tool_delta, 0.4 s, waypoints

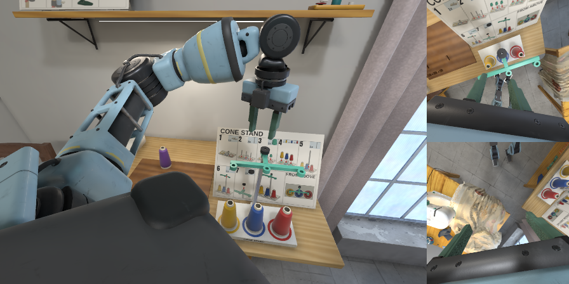R 381 139 2, 0 100 0, -61 0 80, 110. L 124 234 395, 1 100 2, 75 0 -66, 44. Base. Head 53 34. Camera 637, 0 56 83, 100 0 0

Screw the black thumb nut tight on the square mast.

R500500500 L499500499501500500500 B500500500
